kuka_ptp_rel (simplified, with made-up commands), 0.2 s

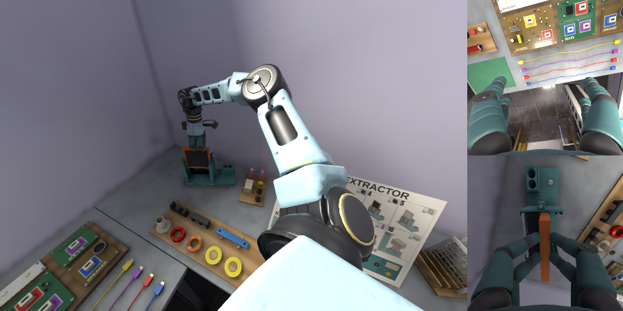R joints -56 140 29 63 -48 72 55, 566 -407 213, 0 1 -100, -60 80 1, 10, tips 19 -13 130, 19 13 130, -19 13 131, -19 -13 130. L joints -6 112 20 107 116 -96 114, 396 387 342, 0 0 -100, 0 -100 0, 112, tips 19 66 131, 19 -66 131, -19 -66 131, -19 66 131. Torso joints 741. Base. Head -52 40. Camera 106 -67 631, 47 -60 -65, -79 -62 0

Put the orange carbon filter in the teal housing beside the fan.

R: PTP_REL {A1 -1.12, A2 0.02, A3 0.00, A4 -0.24, A5 0.03, A6 -0.96, A7 -0.17}
R: GRIP(0.0)
